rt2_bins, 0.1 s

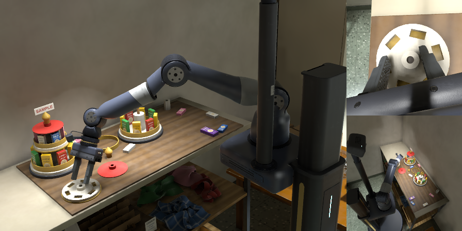R 350 656 68, -21 50 -84, 92 40 0, 48. Base. Camera -925 1080 890, 76 -50 -42, -57 -82 -6

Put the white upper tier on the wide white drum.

0 128 128 128 128 128 128 144 128 128 128
